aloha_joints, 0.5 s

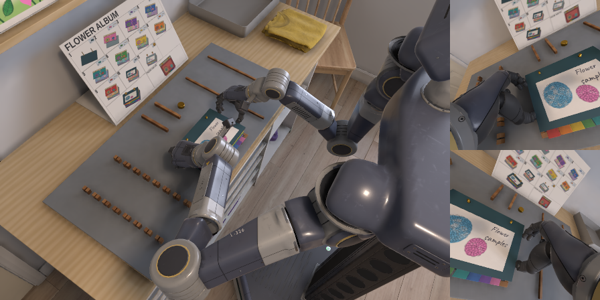R joints -1 12 -17 110 -9 -84 26, 479 -113 72, 3 8 -100, 99 -14 2, 57, tips 13 12 124, 23 83 125, 7 84 125, -10 40 65, -21 39 59. L joints 46 73 -109 109 30 -62 91, 482 103 69, 3 -21 -98, -100 -10 -1, 63, tips 15 -8 124, 24 -86 125, 6 -87 125, -10 -40 66, -21 -39 60. Torso joints 600. Base. Camera 161 547 941, 24 -51 -83, -85 -53 7
[0.804, 1.271, -1.897, 1.904, 0.518, -1.076, 1.586, 0.66, 0.015, -0.008, 0.124, 0.024, -0.086, 0.125, 0.006, -0.087, 0.125, -0.010, -0.040, 0.066, -0.021, -0.039, 0.060, -0.021, 0.206, -0.296, 1.915, -0.163, -1.474, 0.460, 0.59, 0.013, 0.012, 0.124, 0.023, 0.083, 0.125, 0.007, 0.084, 0.125, -0.010, 0.040, 0.065, -0.021, 0.039, 0.059, 0.600, 0.000, 0.000, 0.000]

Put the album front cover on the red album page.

[0.856, 1.301, -1.889, 1.927, 0.557, -1.049, 1.545, 0.49, 0.015, -0.017, 0.124, 0.023, -0.079, 0.125, 0.006, -0.077, 0.125, -0.010, -0.040, 0.065, -0.021, -0.039, 0.059, 0.013, 0.208, -0.271, 1.946, -0.130, -1.495, 0.407, 0.42, 0.015, 0.020, 0.124, 0.024, 0.075, 0.125, 0.007, 0.075, 0.125, -0.010, 0.040, 0.065, -0.021, 0.039, 0.059, 0.600, 0.000, 0.000, 0.000]
